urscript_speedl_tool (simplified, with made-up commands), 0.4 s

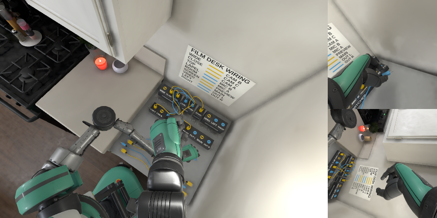R 77 431 108, 62 67 41, -55 0 84, 16, tips 15 25 124, 15 68 125, 7 44 74, -10 40 66, -21 39 59. L 243 920 76, 39 92 0, -85 36 -39, 0, tips 17 -37 124, 16 -58 125, 7 -45 63, -10 -43 56, -22 -41 51. Base. Camera 1028, 8 93 36, 100 -8 0

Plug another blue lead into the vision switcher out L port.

right: speedl(in_tool([0.000, 0.000, 0.000, 0.00, 0.00, 0.00]), a=5)
right: rq_move(213)
right: set_thumb([0.000, 0.000, 0.000])
right: set_index([0.000, 0.000, 0.000])
right: set_middle([0.000, 0.000, 0.000])
right: set_ring([0.000, 0.000, 0.000])
right: set_little([0.000, 0.000, 0.000])
left: speedl(in_tool([-0.096, -0.070, -0.008, 0.06, -0.41, 0.59]), a=5)
left: rq_move(254)
left: set_thumb([-0.002, 0.000, -0.001])
left: set_index([0.001, 0.003, -0.002])
left: set_middle([0.000, 0.000, 0.000])
left: set_ring([0.000, 0.000, 0.000])
left: set_little([0.000, 0.000, 0.000])
set_base([0.000, 0.000, 0.000])
